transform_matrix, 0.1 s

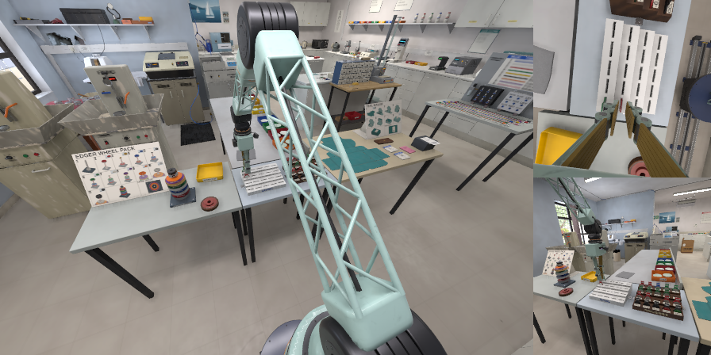R 911 11 120, -1 -2 -100, -100 1 1, 18. Camera 60 183 786, 72 -25 -65, -33 -94 0
matrix: -0.005 -1.000 -0.008 0.911 -1.000 0.005 -0.018 0.011 0.018 0.008 -1.000 0.120; gripper: 0.018

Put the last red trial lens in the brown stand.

matrix: -0.004 -1.000 0.000 0.913 -1.000 0.004 -0.003 0.018 0.003 0.000 -1.000 0.100
